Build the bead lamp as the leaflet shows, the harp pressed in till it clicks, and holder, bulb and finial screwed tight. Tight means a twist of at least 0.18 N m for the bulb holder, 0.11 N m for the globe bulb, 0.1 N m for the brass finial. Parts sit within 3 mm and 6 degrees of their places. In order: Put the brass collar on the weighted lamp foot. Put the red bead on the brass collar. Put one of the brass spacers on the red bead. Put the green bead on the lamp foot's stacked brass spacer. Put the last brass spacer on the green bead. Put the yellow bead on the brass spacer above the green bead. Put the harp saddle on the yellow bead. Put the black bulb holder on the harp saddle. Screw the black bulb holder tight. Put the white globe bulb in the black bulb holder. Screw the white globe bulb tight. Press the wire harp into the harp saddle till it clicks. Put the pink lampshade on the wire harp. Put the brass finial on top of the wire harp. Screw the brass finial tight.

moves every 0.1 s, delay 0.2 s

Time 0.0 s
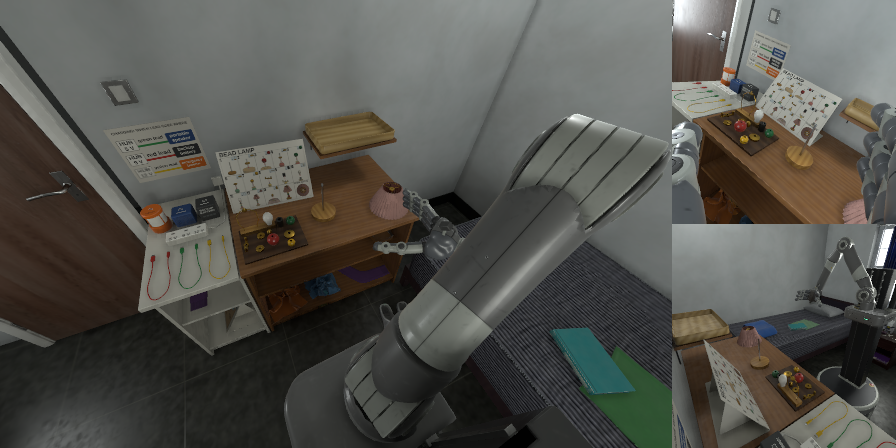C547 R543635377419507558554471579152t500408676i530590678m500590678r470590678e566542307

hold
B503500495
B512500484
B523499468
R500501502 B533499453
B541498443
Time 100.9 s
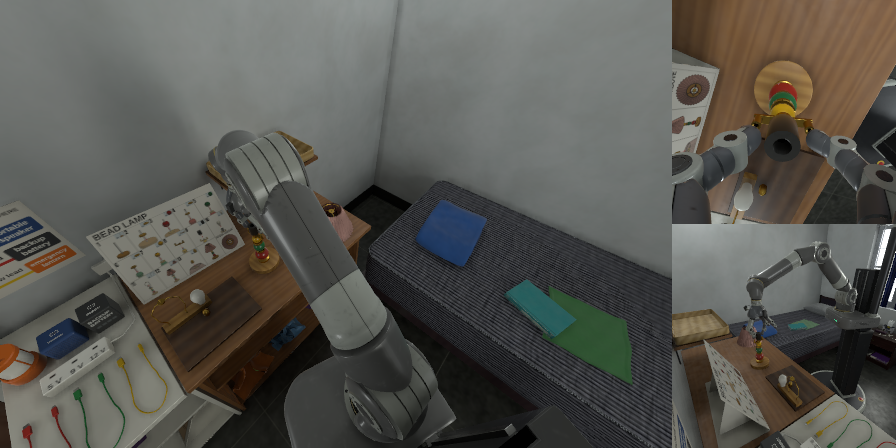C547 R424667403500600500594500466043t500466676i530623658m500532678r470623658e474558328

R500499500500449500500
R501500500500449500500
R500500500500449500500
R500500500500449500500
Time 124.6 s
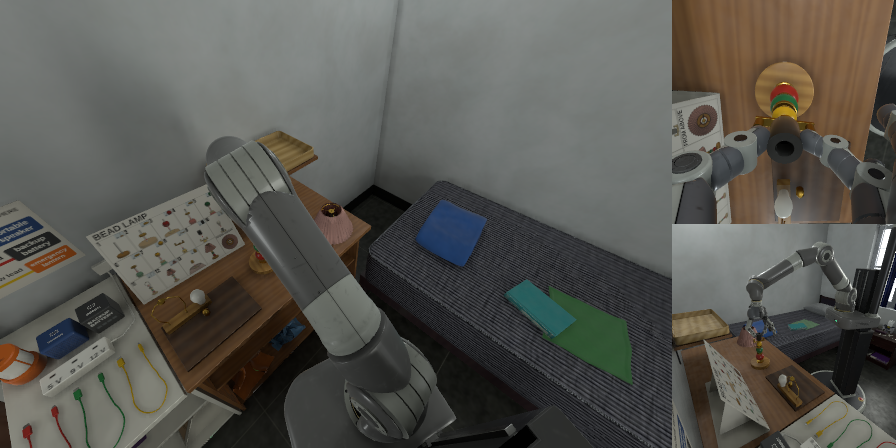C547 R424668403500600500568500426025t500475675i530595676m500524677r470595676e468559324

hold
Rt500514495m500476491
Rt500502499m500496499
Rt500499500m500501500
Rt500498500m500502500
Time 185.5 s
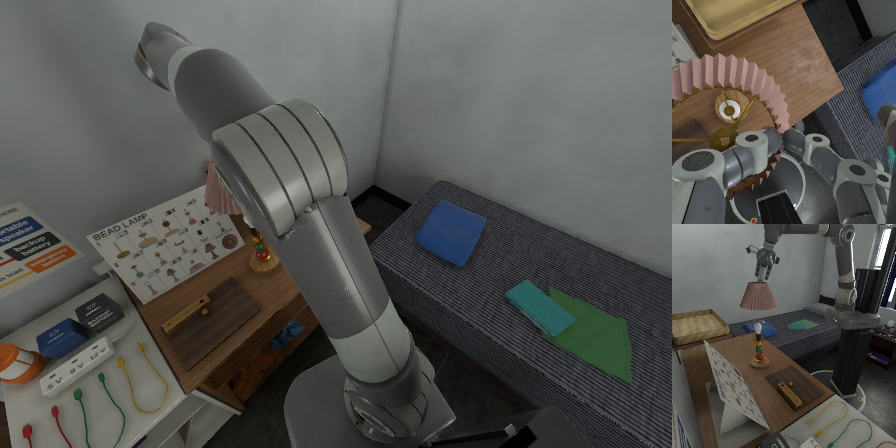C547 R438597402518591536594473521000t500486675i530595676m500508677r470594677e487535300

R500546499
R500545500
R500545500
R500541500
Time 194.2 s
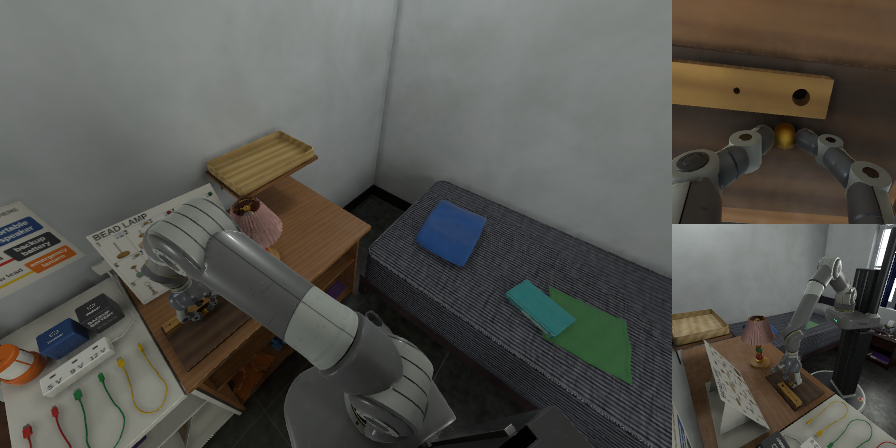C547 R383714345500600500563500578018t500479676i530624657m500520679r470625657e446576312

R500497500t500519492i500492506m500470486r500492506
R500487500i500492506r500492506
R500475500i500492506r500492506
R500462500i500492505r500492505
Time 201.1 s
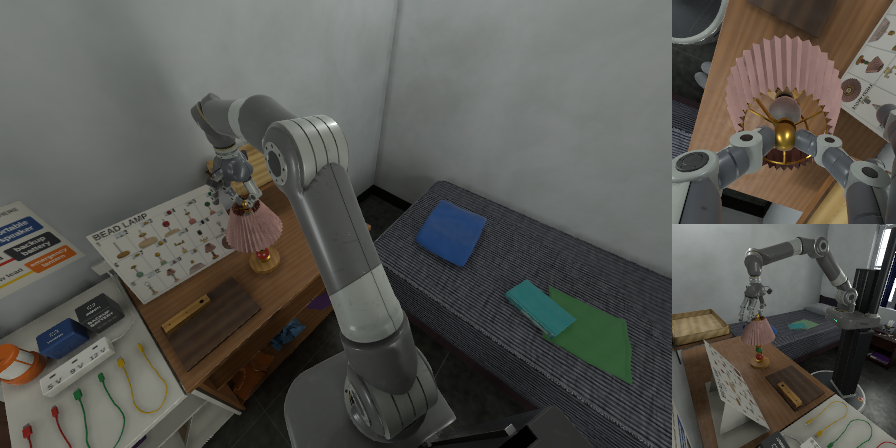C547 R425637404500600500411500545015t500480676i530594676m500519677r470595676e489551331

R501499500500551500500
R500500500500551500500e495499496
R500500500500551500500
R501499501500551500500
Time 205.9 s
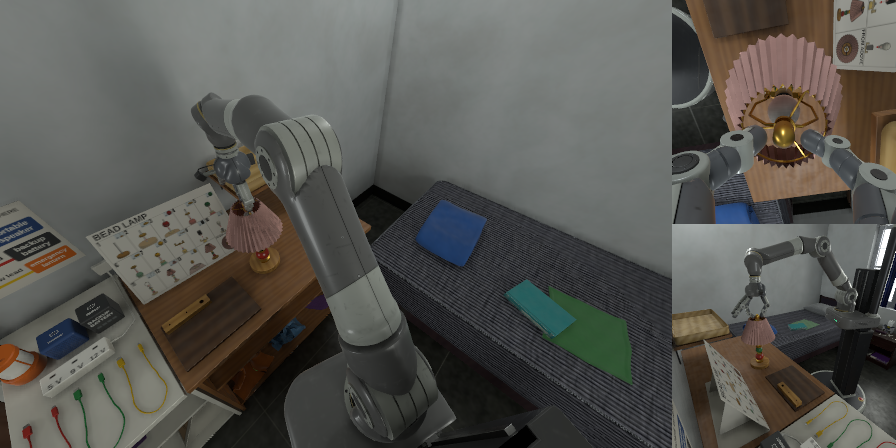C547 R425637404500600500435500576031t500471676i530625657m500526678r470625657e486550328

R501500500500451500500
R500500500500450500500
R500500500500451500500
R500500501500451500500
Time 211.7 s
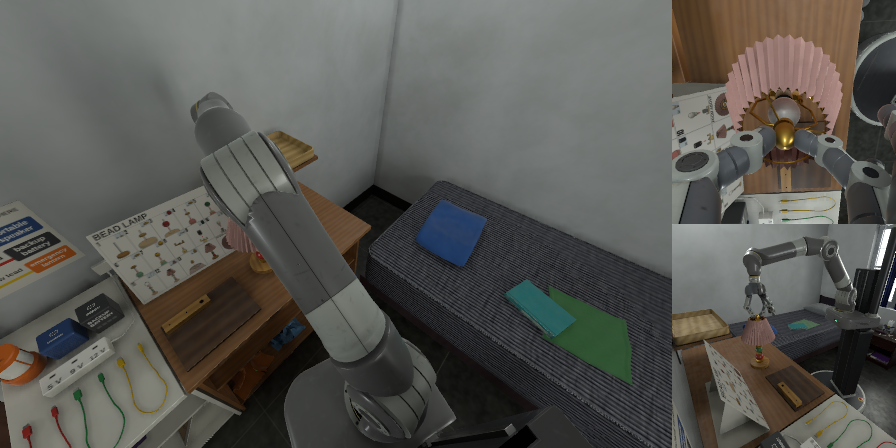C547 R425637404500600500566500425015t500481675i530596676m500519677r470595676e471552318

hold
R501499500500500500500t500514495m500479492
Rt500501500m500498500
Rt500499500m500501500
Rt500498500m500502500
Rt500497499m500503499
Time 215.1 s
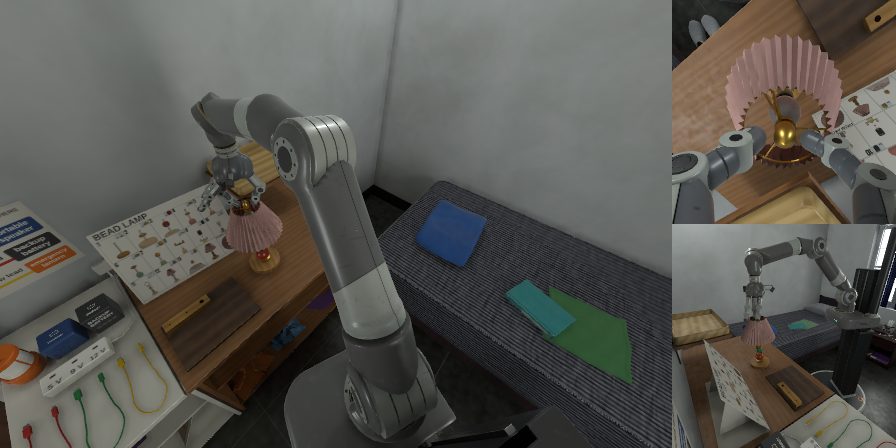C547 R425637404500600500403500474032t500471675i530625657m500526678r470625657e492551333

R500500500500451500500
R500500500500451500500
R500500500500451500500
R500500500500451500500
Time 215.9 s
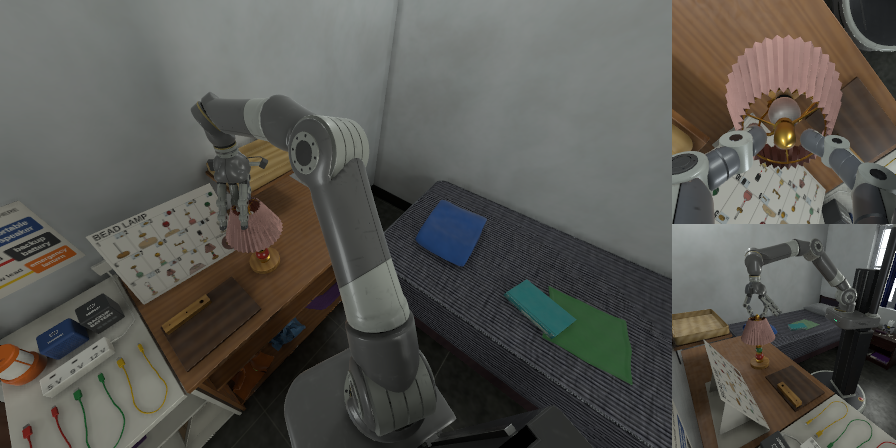C547 R425637404500600500504500400032t500471675i530625657m500526678r470625657e497554338

Rt500504500m500495500
hold
Rt500504500m500495500
Rt500504500m500495500
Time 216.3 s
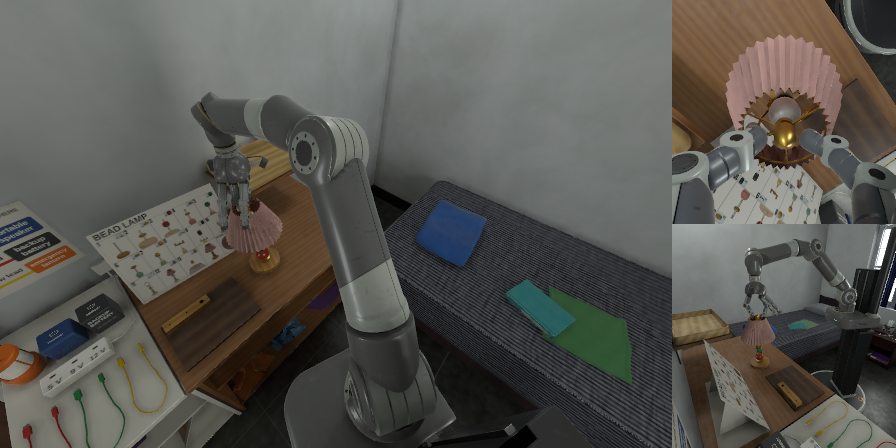C547 R425637404500600500505500400028t500473675i530625657m500524678r470625657e497554338

Rt500504501m500495500
Rt500504501m500500499
Rt500504500m500501499
Rt500502499m500495498
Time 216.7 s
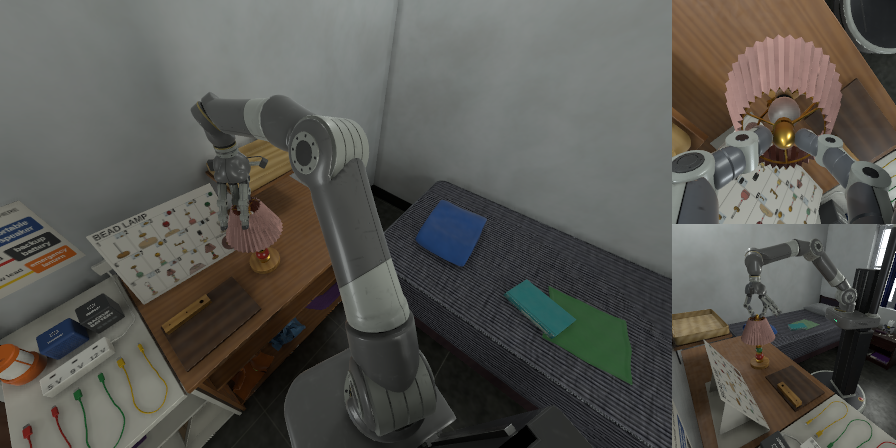C547 R425637404500600500505500400020t500477676i530625657m500520679r470625657e497554338

Rt500510496i500496503m500479493r500495504
Rt500519492i500493506m500466485r500493506
R500500500500506500500t500524489i500493506m500461480r500493506
R500499501500525500500i500492506r500492506
R500499501500543500500t500524489i500492506r500492506
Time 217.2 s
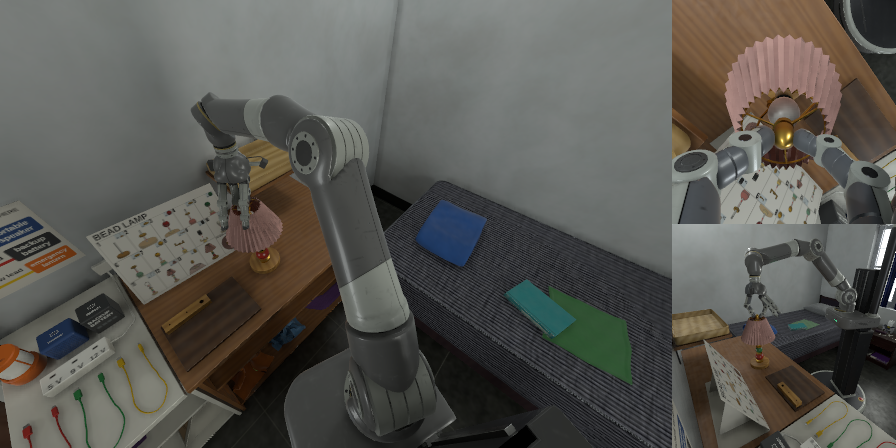C547 R425637404500600500503500400015t500479676i530620661m500518677r470620661e497554338

R500499500501549500500i500492506r500492506
R501499500501549500500i500492505r500492505
R500499501500549500500i500492505r500492505
R500499501500550500500i500492505r500492505
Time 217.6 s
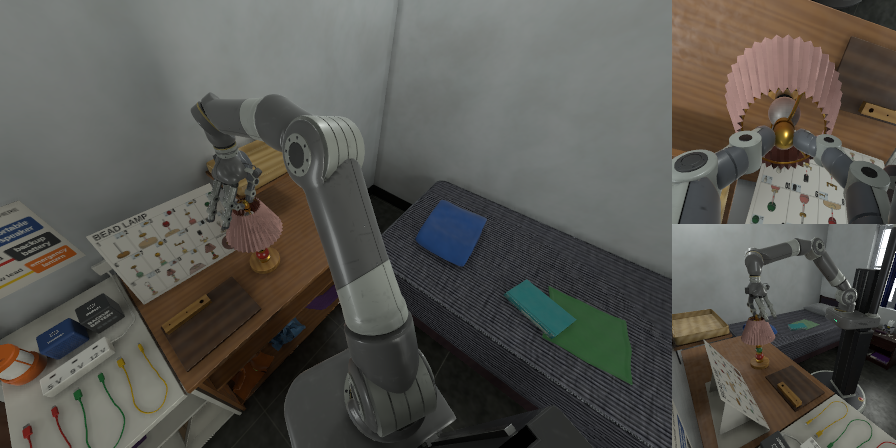C547 R425637404500600500444500417015t500480675i530611668m500518677r470611668e495552336

R501499501500550500500i500492504r500492505
R501499500500549500500
R500499501500549500500e495499496
R501499501500549500500i500496502m500463481r500499500
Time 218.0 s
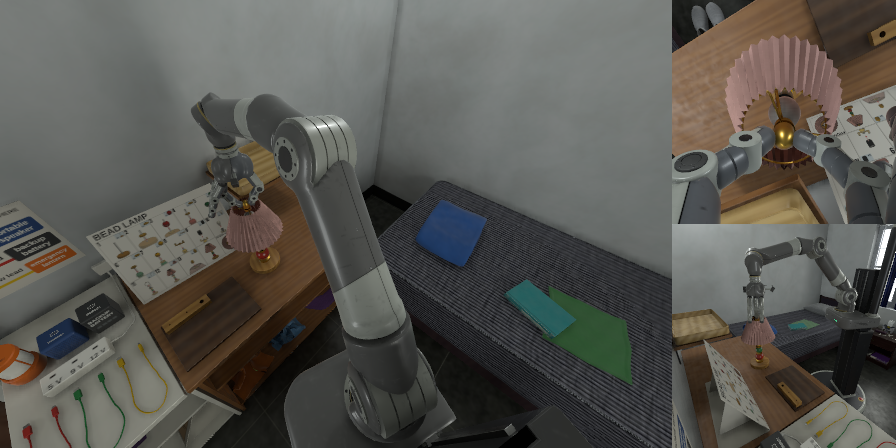C547 R425637404500600500402500479015t500480675i530600674m500518677r470601674e492551333

R501499501500550500500
R501499500500550500500
R501500500500549500500i500498501r500498501
R501499500500549500500
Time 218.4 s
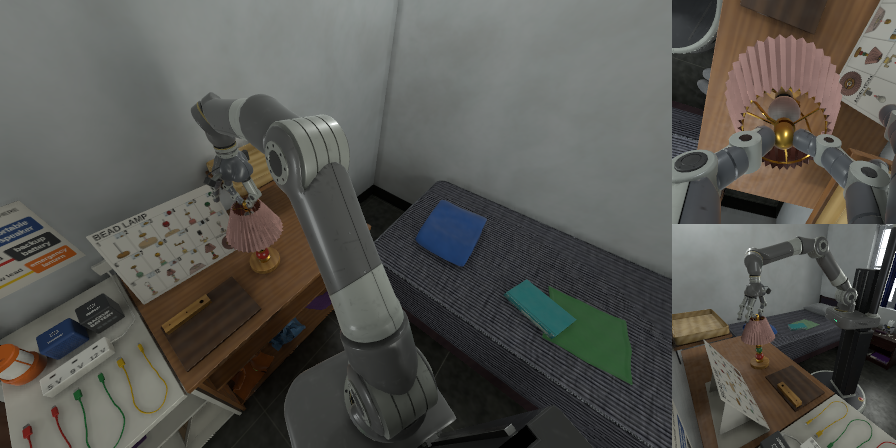C547 R425637404500600500415500552015t500480675i530596676m500518677r470599675e489551331

R501499500500549500500
R501500500500550500500
R501499500500550500500
R501499500500551500500
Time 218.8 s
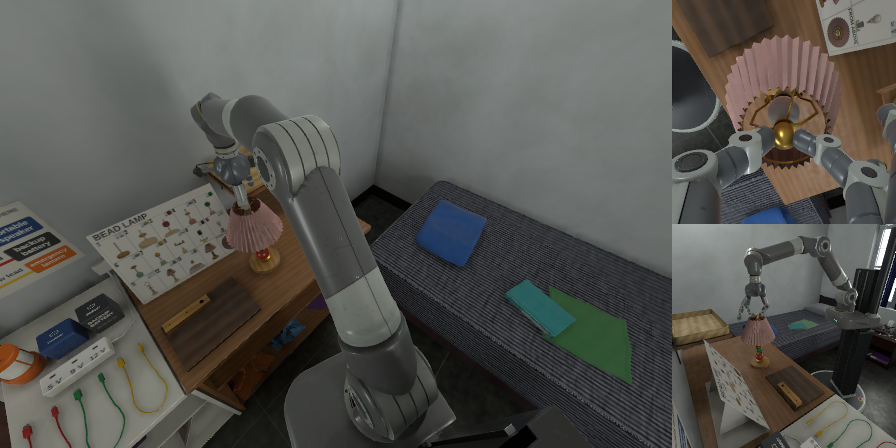C547 R425637404500600500474500597015t500480675i530595676m500518677r470597676e486550328

R501500500500552500500
R501499500500552500500
R501499500500551500500
R501499500500551500500
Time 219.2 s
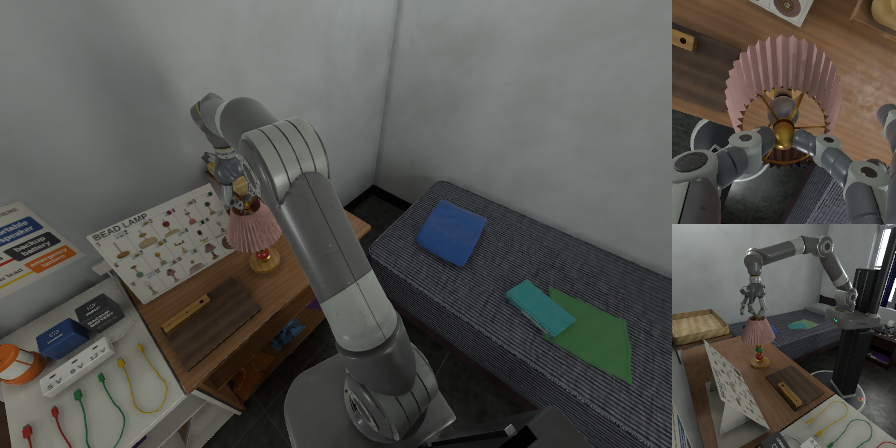C547 R425637404500600500551500586015t500480675i530595677m500518677r470597676e482550325

R501499500500552500500
R500499500500552500500
R500499500500552500500
R501499500500552500500e494501495
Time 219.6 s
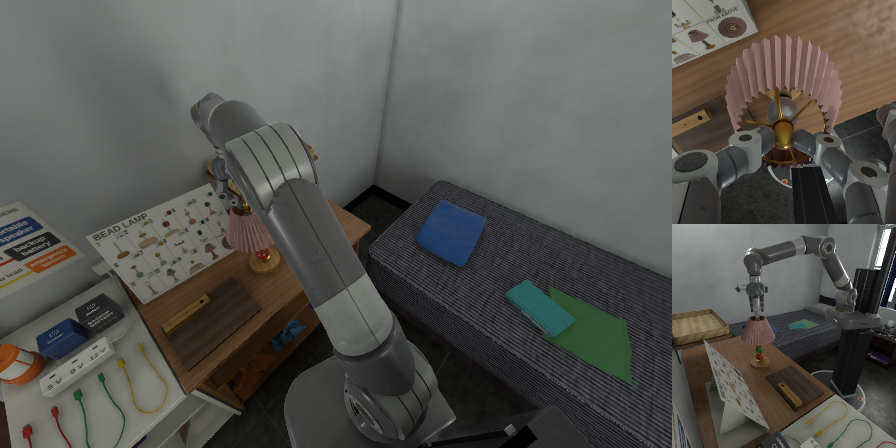C547 R425637404500600500597500524015t500480675i530595677m500518677r470597676e478551322

R501499500500552500500
R501499500500552500500
R500499500500542500500
R500499500501521500500
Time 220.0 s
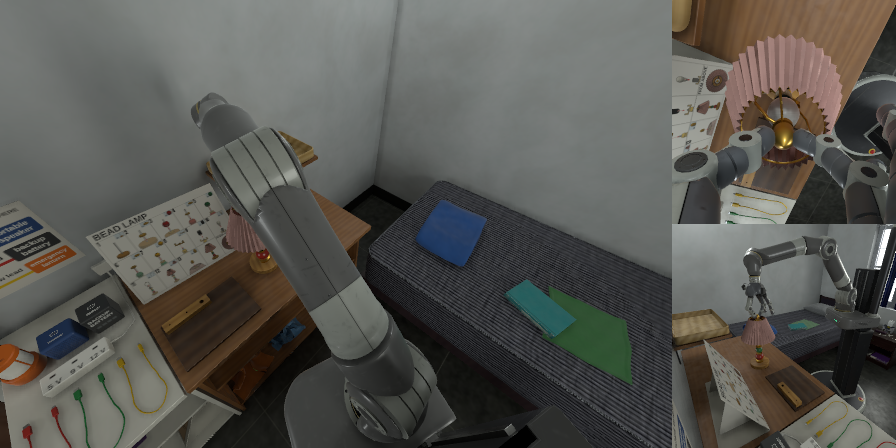C547 R425637404500600500585500447015t500480675i530595677m500518677r470597676e474552320

hold
hold
Rt500520491m500470486r500499500
Rt500508497m500488496
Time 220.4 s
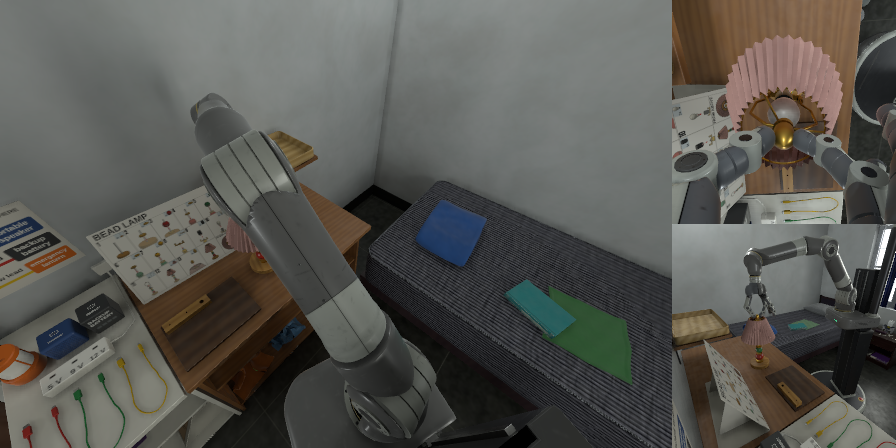C547 R425637404500600500566500425015t500480675i530595677m500518678r470597676e472552318

Rt500499500m500501500r500501500
Rt500498500m500502500r500501500
Rt500497500m500502500
Rt500496500m500503500
Rt500494500i500513493m500506500r500512493
Ri500519490m500505500r500516491
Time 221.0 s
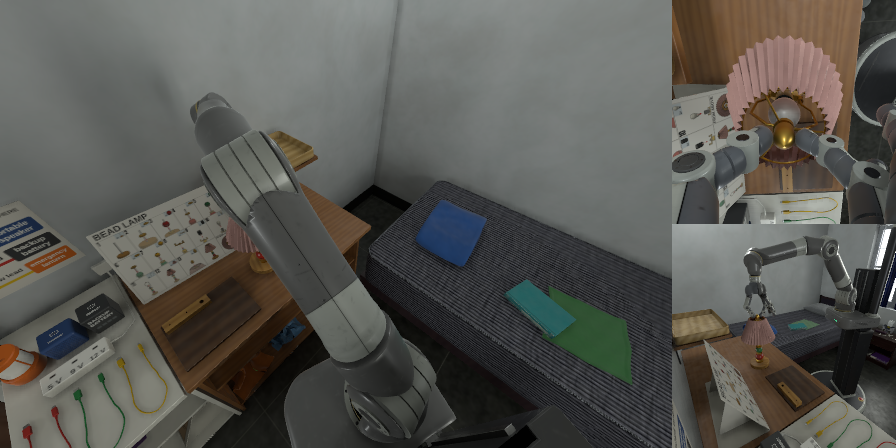C547 R425637404500600500566500425021t500477676i530595677m500521678r470597676e472552318

Rt500497500i500519489r500516490
Ri500513490r500513491
R500500500500498500500i500506495
R500500500500480500500i500505496r500507494
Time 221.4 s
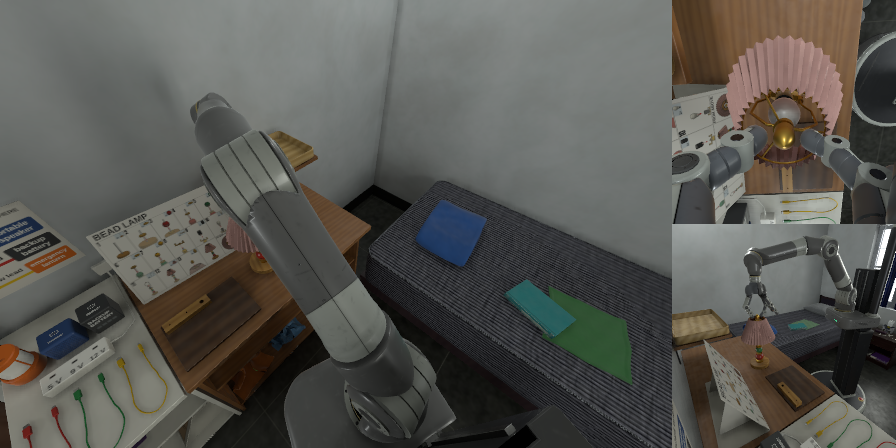C547 R425637404500600500566500425031t500472676i530614666m500526678r470613667e472552318

R501500500500459500500r500505496
R501500500499450500500r500505496
R500500500500448500500i500505496
R500500500500448500500i500505495r500505496
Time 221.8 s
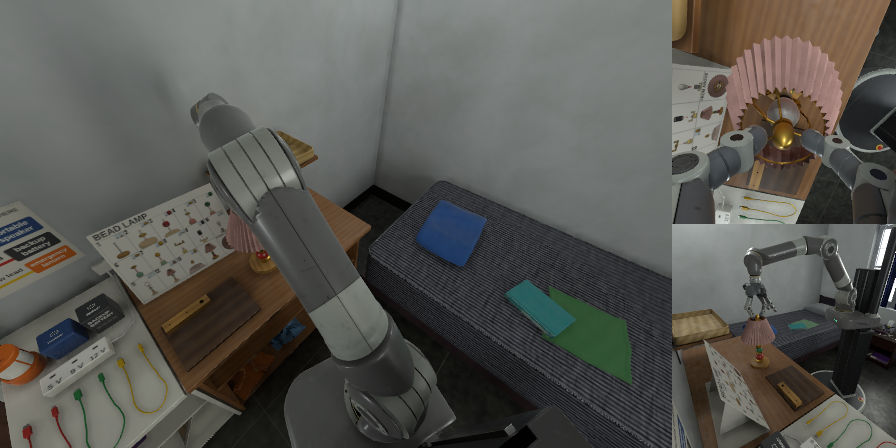C547 R425637404500600500591500458031t500472676i530619662m500527678r470619662e473551319

R500499500500448500500r500504496
R500499500500448500500i500505496
R500500500500449500500
R500500500499449500500
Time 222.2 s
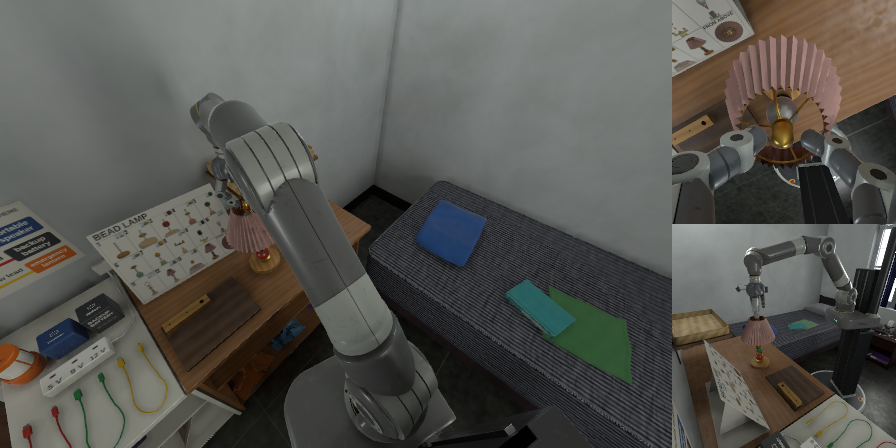C547 R425637404500600500593500537031t500472676i530620661m500527678r470624658e478551322

R501500500499448500500i500501499
R501500500500448500500
R500500500500448500500
R500500500500449500500
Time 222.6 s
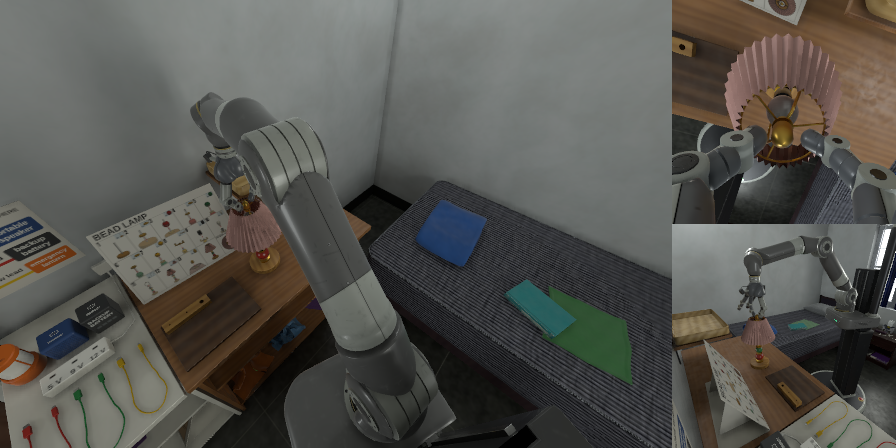C547 R425637404500600500539500592032t500472676i530625657m500527678r470625657e481550325

R500500500500449500500
R500500500500449500500
R500500499499450500500
R501500500499451500500
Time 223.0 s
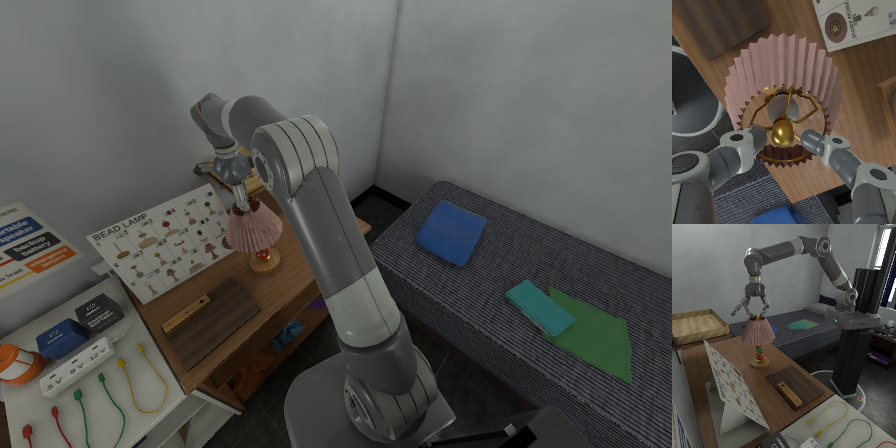C547 R425637404500600500461500592032t500472676i530625657m500527678r470625657e485550328

R501500501500451500500
R500500500500451500500
R500500500500451500500
R500500500500451500500
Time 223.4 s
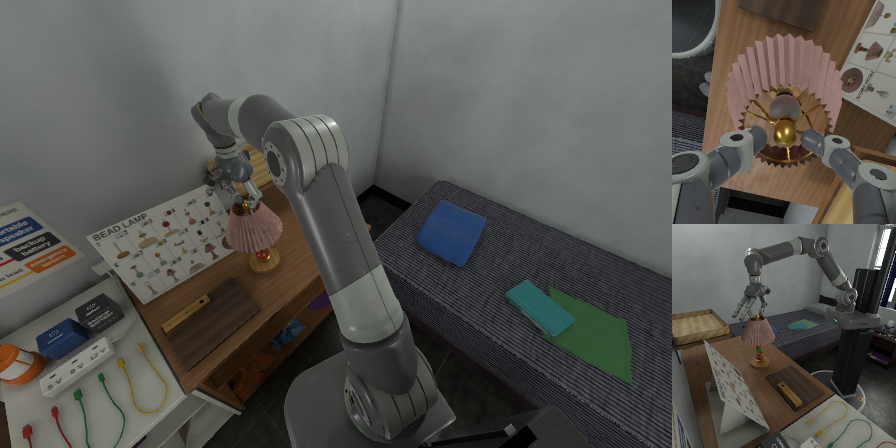C547 R425637404500600500408500540032t500472676i530625657m500527678r470625657e488551330

R500500500500451500500
R500500500500451500500
R500500500500451500500
R500500500500451500500e509504508
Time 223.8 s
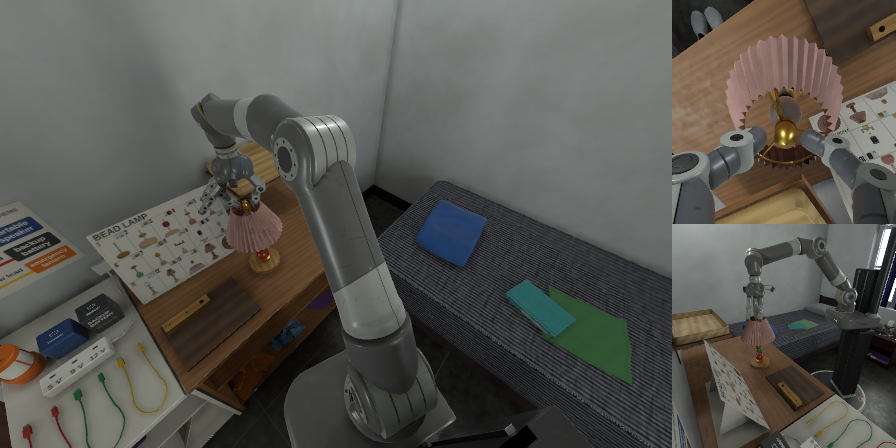C547 R425637404500600500406500465032t500472676i530625657m500527678r470625657e491551333

R500500500500451500500
R500500500500451500500
R500500500500451500500
R500500500500457500500
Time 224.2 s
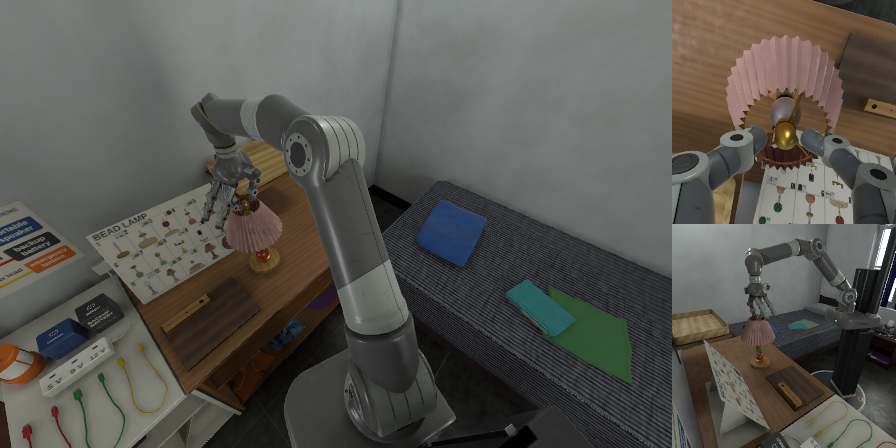C547 R425637404500600500456500410032t500472676i530625657m500527678r470625657e495553336

R500500500500476500500
R500500500500493500500
hold
hold
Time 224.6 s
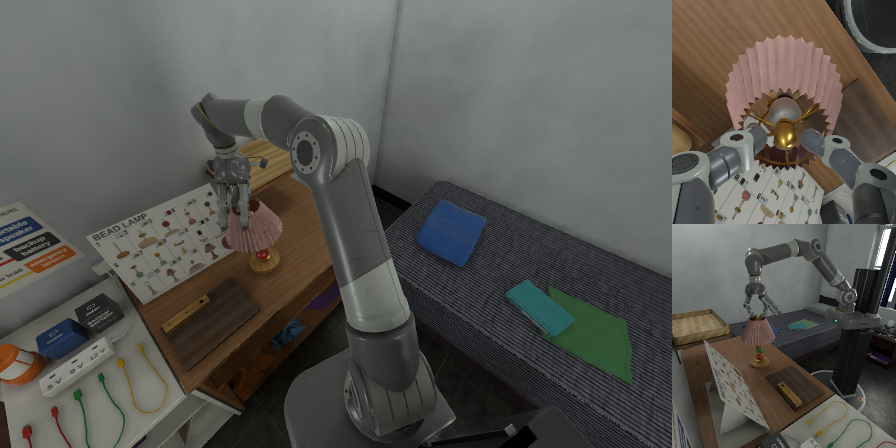C547 R425637404500600500505500400032t500472676i530625657m500527678r470625657e497554338

Rt500505500m500495500
hold
Rt500505500m500495500
Rt500505500m500494500
Rt500505500m500495500
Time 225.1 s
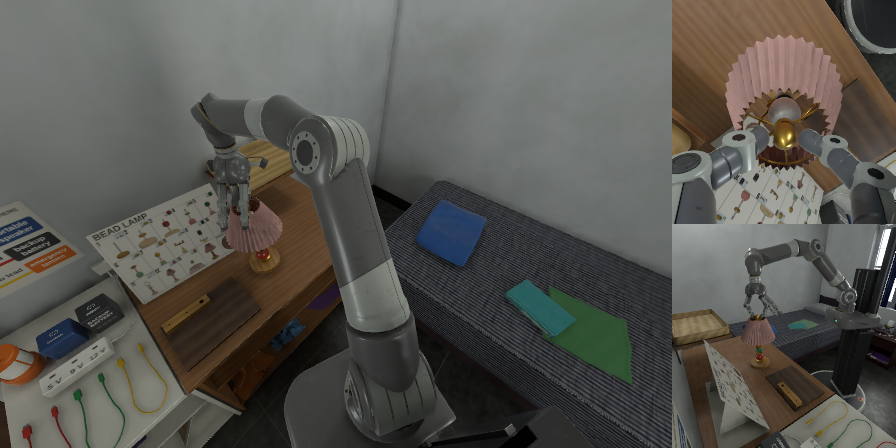C547 R425637404500600500504500400025t500474676i530625657m500523678r470625657e497554338

Rt500505500m500499500
Rt500506498i500498501m500489496r500498502
Rt500514494i500494505m500475489r500494505
Rt500523489i500493506m500462480r500493506
Rt500523489i500492506m500462480r500492506
R500499500500506500500t500524489i500492506m500462480r500492506
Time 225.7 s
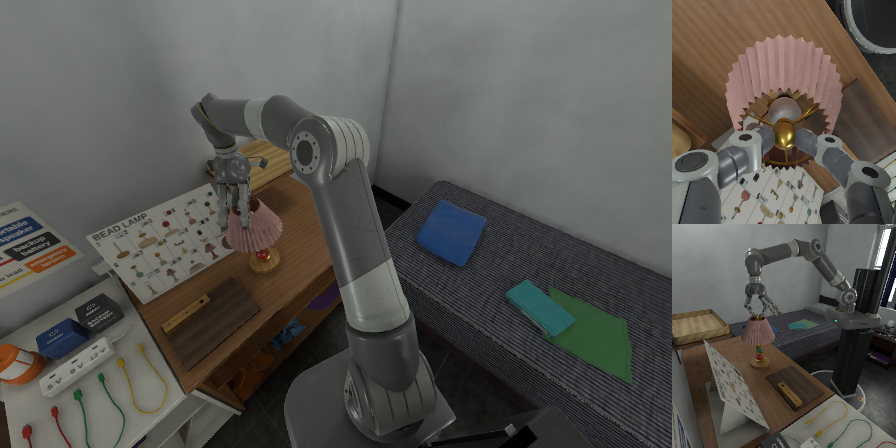C547 R425637404500600500504500400016t500479676i530622659m500519678r470623658e497554338

R500499500500525500500i500492506r500492506
R500499500500542500500i500492505r500492505
R500499500500549500500i500492505r500492505
R500499500500550500500i500492505r500492505
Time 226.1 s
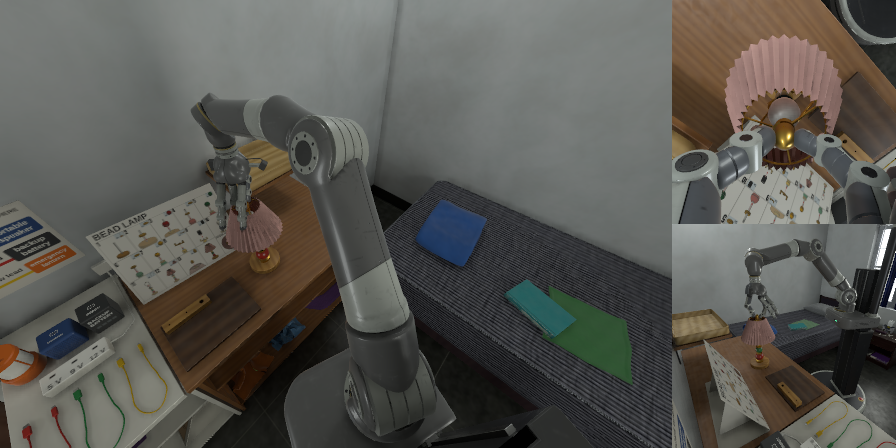C547 R425637404500600500487500401015t500480675i530613666m500518678r470613666e496553337

R500499501500549500500i500492505r500492505
R500499501501549500500i500492504r500492504
R500499500501550500500r500493504
R501499500500550500500i500496502r500494503
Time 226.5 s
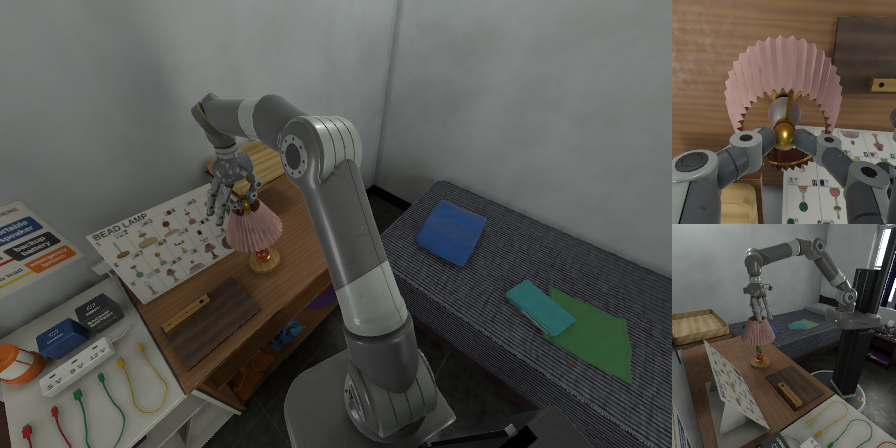C547 R425637404500600499423499436015t500480675i530603673m500519678r470603672e493552335

R501499501500549500500i500497501
R500499501500549500500
R500499500500549500500
R501499500500549500500
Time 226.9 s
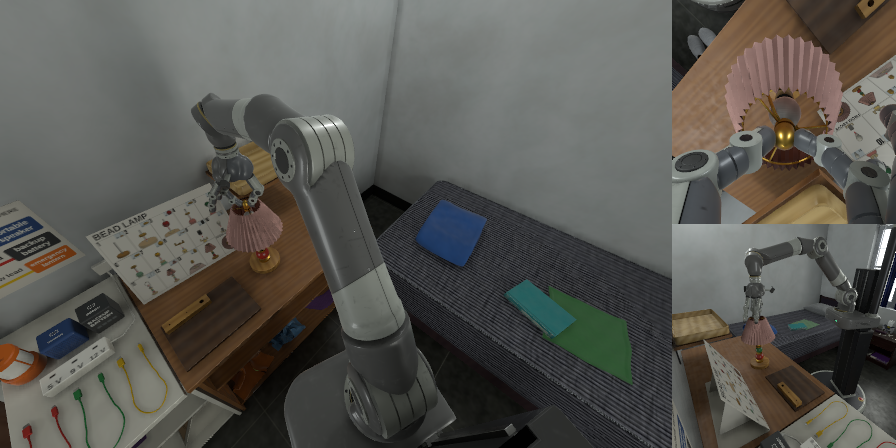C547 R425637404500600500400500508015t500480675i530596676m500518678r470596676e490551332

R501499501500550500500
R501499501500550500500e495500497
R501499500500549500500
R501499500500549500500
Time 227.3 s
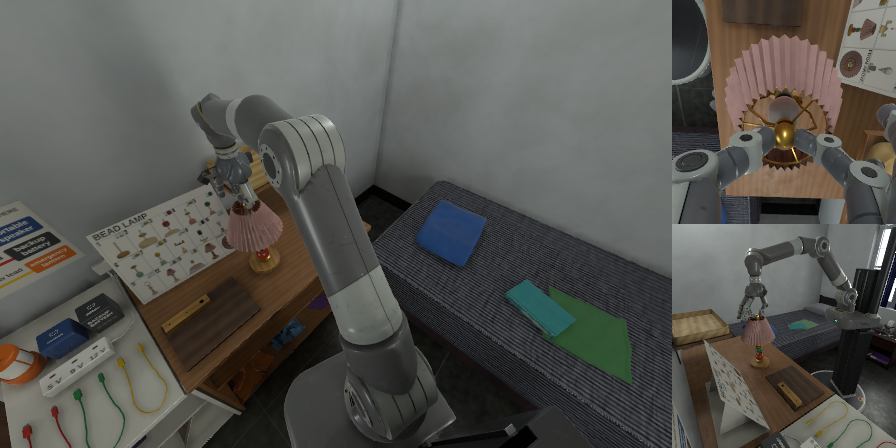C547 R425637404500600500433500574015t500480675i530595676m500518678r470595676e487550329

R500499500500550500500
R501499500500551500500
R501499500500551500500
R501499500500552500500
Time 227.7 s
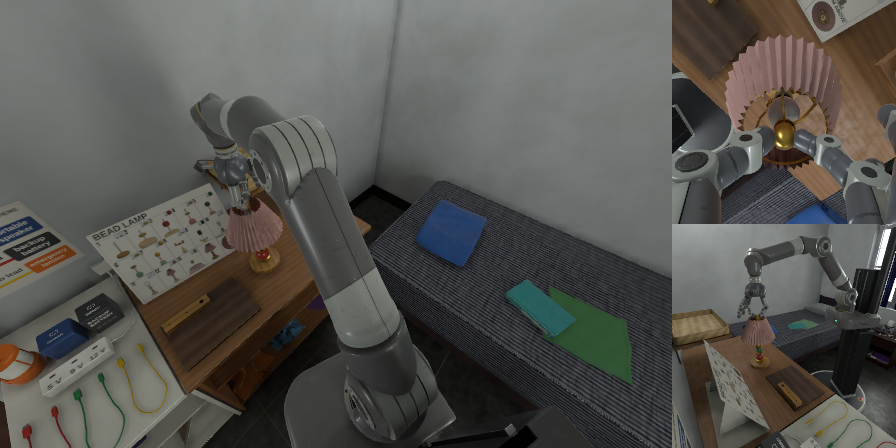C547 R425637404500600500503500600015t500480675i530595676m500518678r470595676e484550327

R501499500500552500500
R501499500500552500500
R501499500500552500500
R501499500500552500500
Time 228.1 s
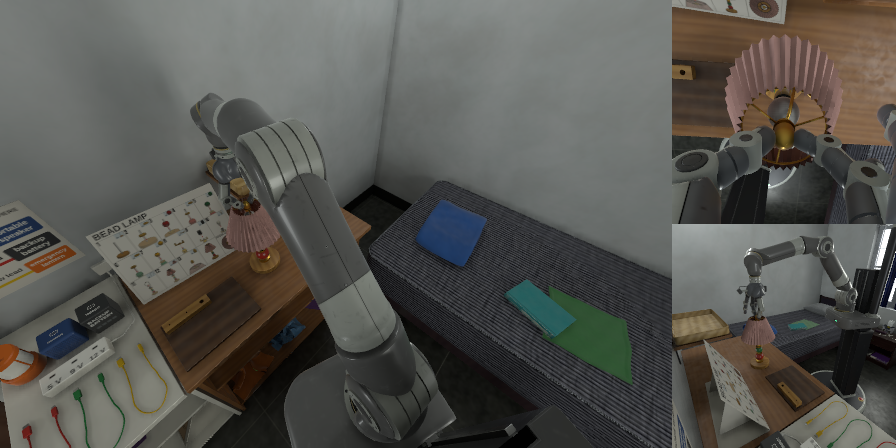C547 R425637404500600500574500568015t500480675i530595676m500518678r470595676e480550324

R501499500500552500500
R501499500500552500500
R501499500500552500500
R500499500500551500500
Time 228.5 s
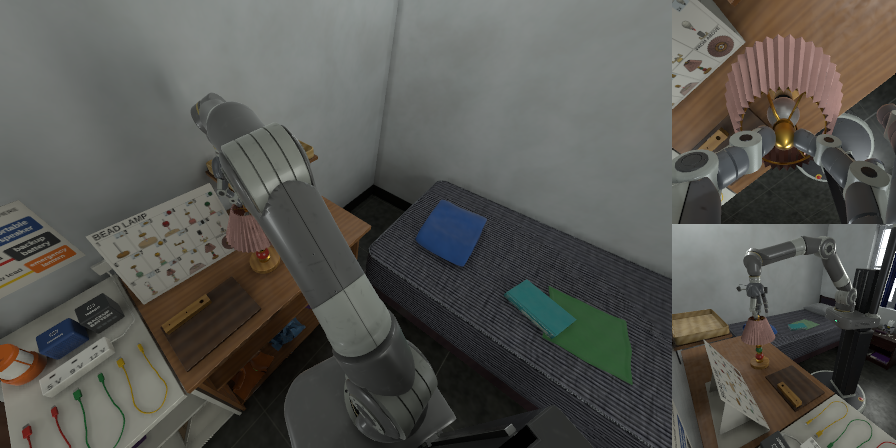C547 R425637404500600500600500494015t500480675i530595676m500518678r470595676e476551321

R500499500501541500500
R501499500501521500500
hold
R501499500500500500500
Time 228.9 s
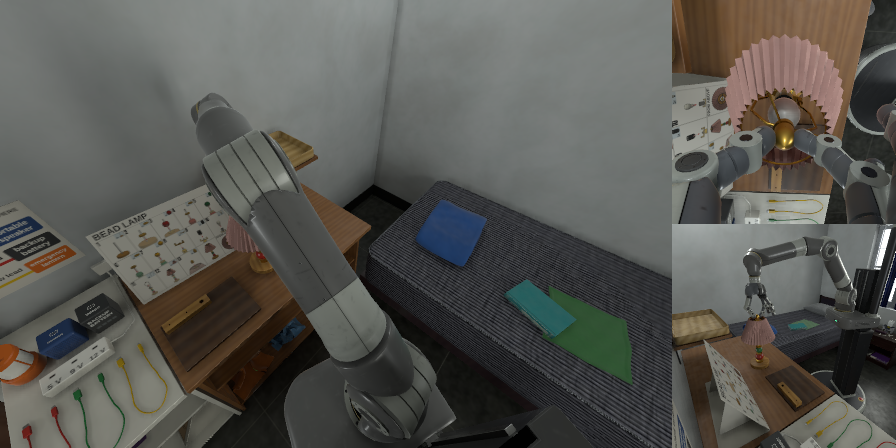C547 R425637404500600500570500428015t500480675i530595676m500518678r470595676e472552318

hold
Rt500514495m500478491
Rt500501500m500498500
Rt500499500m500501500
Rt500498500m500502500
R500500500t500497499m500503499
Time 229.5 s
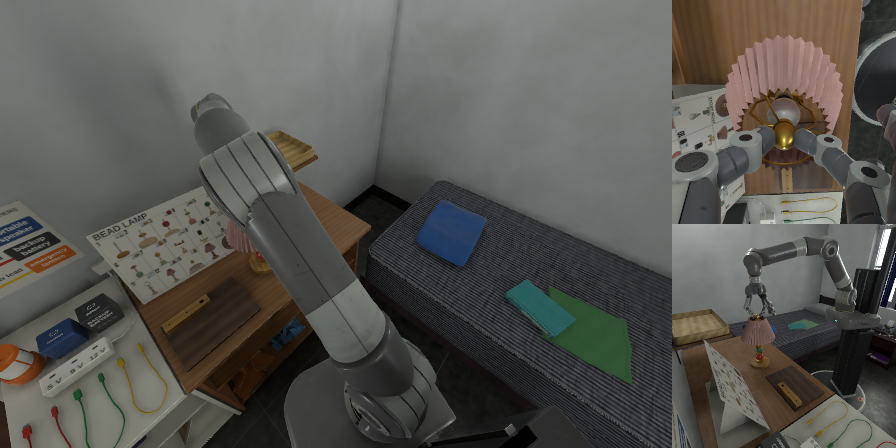C547 R425637404500600500566500425016t500479676i530595676m500519678r470595676e471552318

Rt500494499i500507497m500506499r500507497
Rt500494500i500516491r500517491
Rt500496500i500517490m500504500r500517490
Ri500516490r500514490
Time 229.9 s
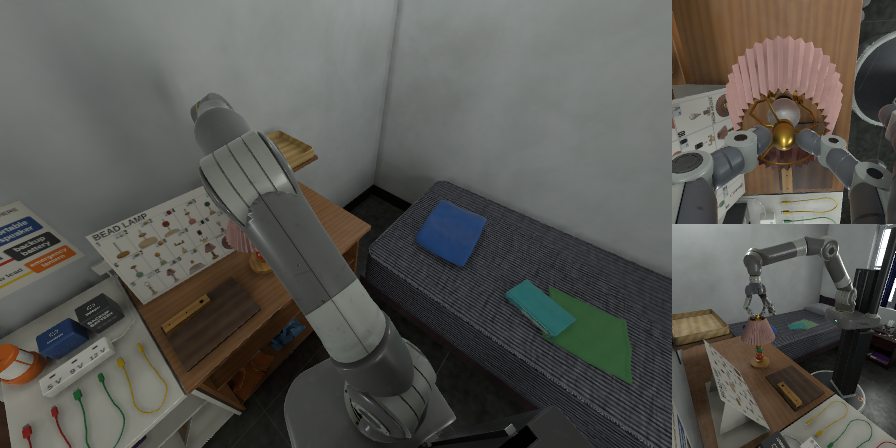C547 R425637404500600500566500425026t500474675i530599674m500524678r470599675e471552318

Ri500512491r500512491
R500500500500490500500i500510492r500511491
R500500500500469500500i500508494r500508493
R500499500500454500500i500505497
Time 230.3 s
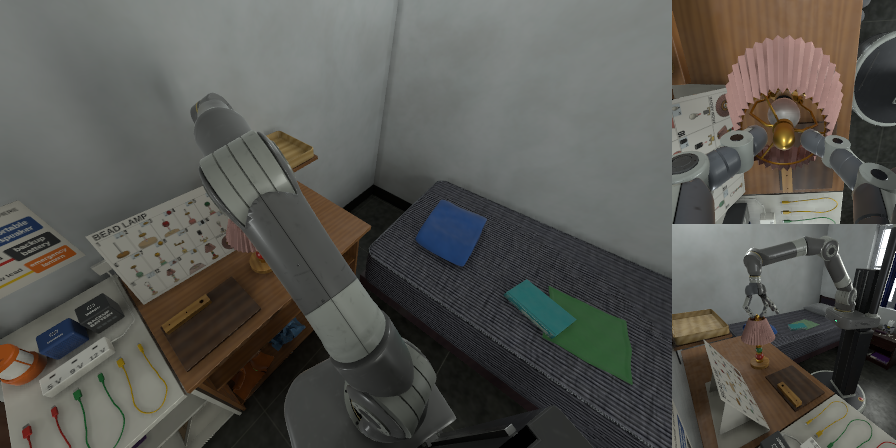C547 R425637404500600500568500427031t500472676i530618662m500526678r470618662e471552318

R501499500500449500500i500502498
R500499500500448500500
R500500500500447500500r500501500
R500500500500448500500
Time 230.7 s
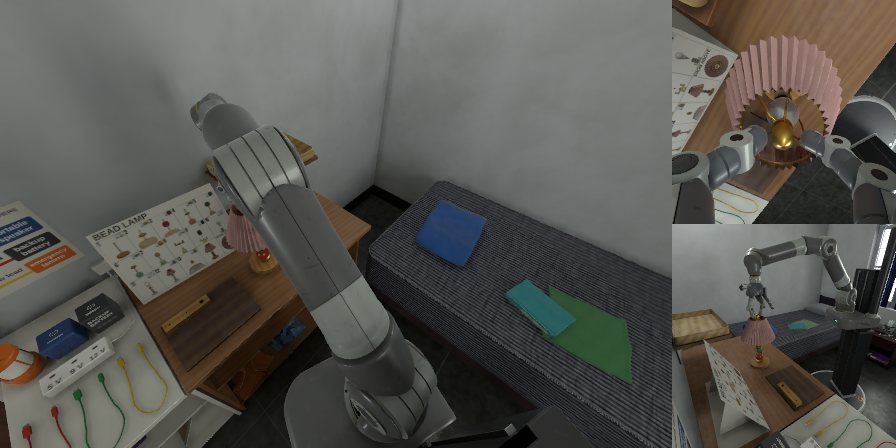C547 R425637404500600500599500487031t500472676i530624658m500526678r470624657e475551320

R501500500500449500500
R500500500499448500500
R500500500499448500500
R500500500500449500500e512499508
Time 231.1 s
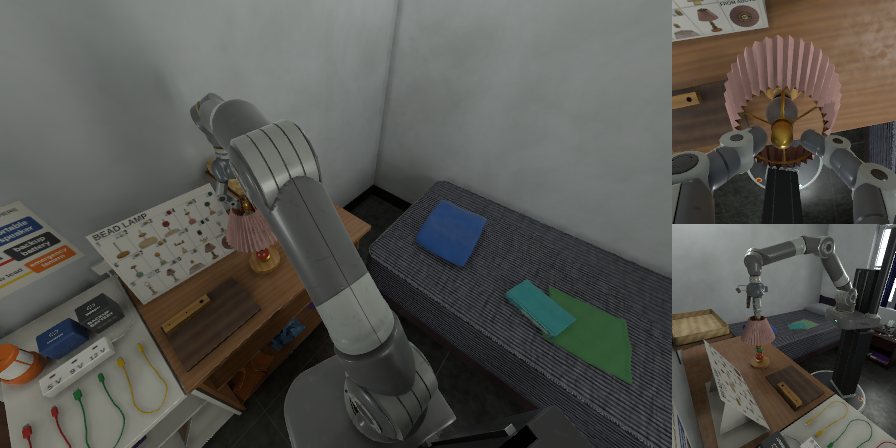C547 R425637404500600500578500562031t500472676i530624657m500526678r470625657e479550323

R501499500500449500500
R501499500500448500500
R500500500500448500500
R500500500500449500500
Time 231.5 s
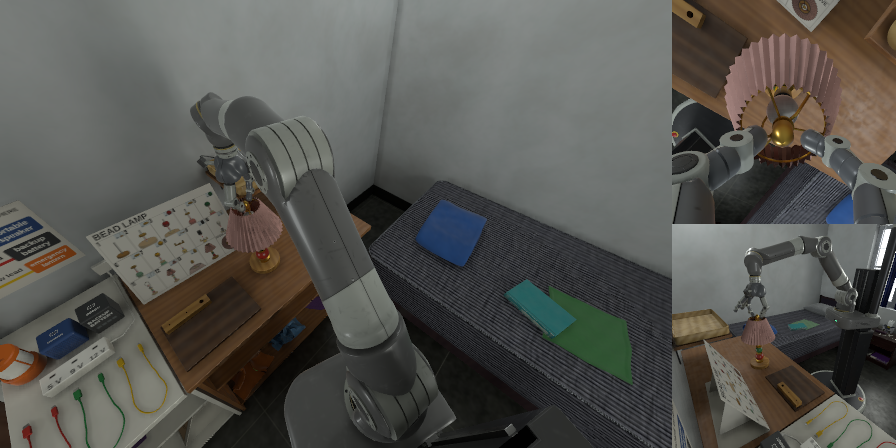C547 R425637404500600500510500599031t500472676i530624657m500526678r470625657e483550326

R500500500499450500500
R500500500499451500500
R500500500500451500500
R500500500500450500500
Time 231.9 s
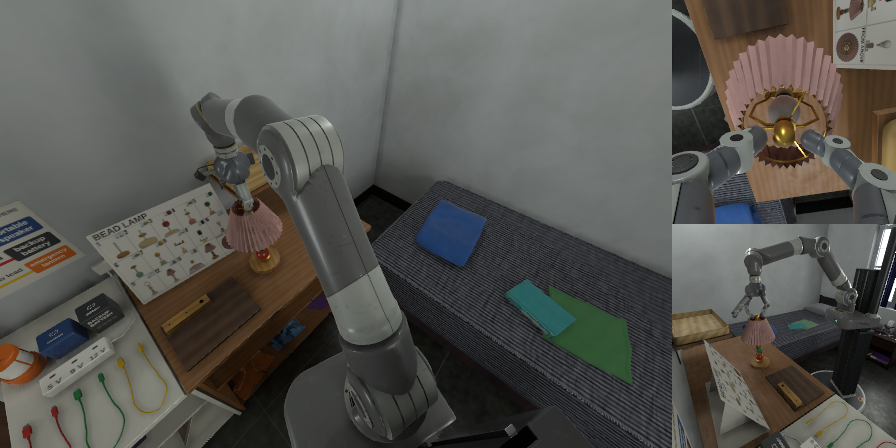C547 R425637404500600500437500578031t500472676i530624657m500526678r470625657e487551329

R501500500500451500500
R501500501500451500500
R500500500500451500500
R500500500500451500500
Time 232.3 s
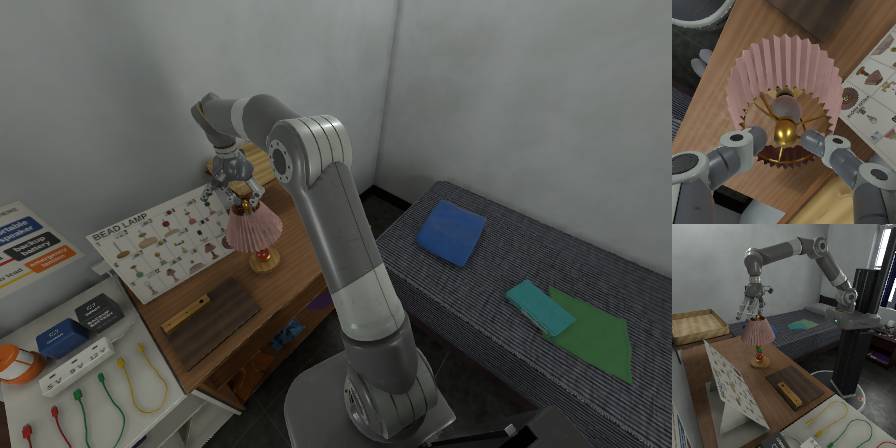C547 R425637404500600500401500512031t500472676i530624657m500526678r470625657e490551332

R500500500500451500500
R500499500500450500500
R500500500500451500500
R500500500500451500500
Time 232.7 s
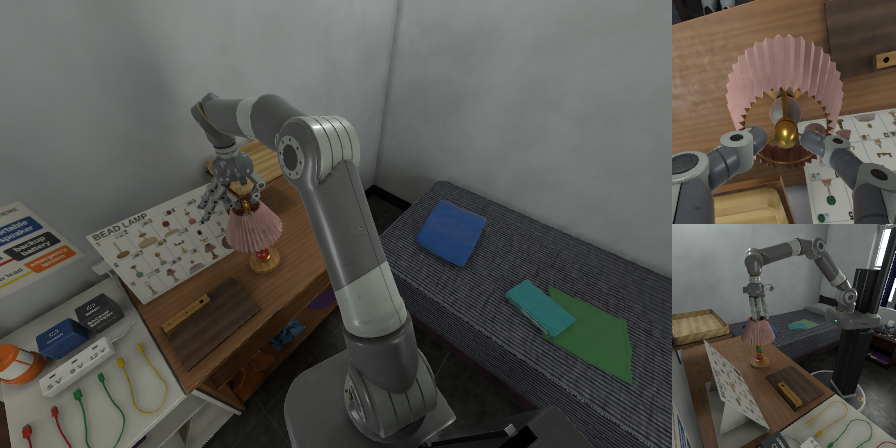C547 R425637404500600500420500440031t500472676i530624657m500526678r470625657e493552334

R500500500500451500500
R500500500500451500500
R500500500500466500500
R500500500500486500500
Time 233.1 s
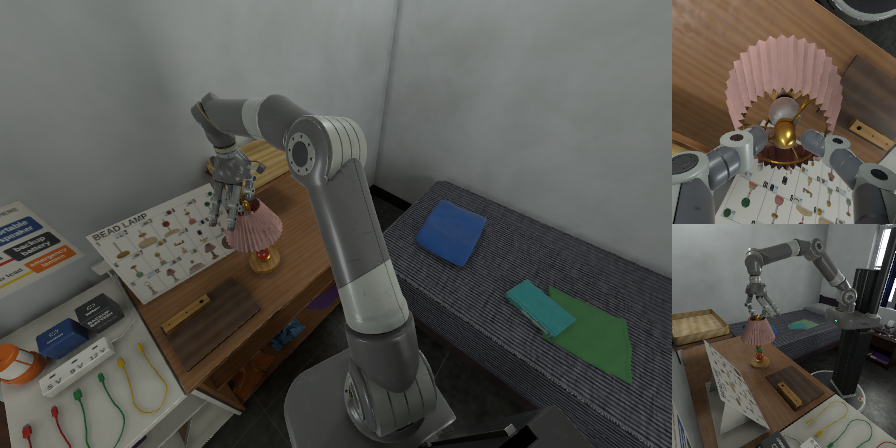C547 R425637404500600500483500401031t500472676i530624657m500526678r470625657e496553337

hold
hold
Rt500504500m500496500
hold
Rt500504500m500496500
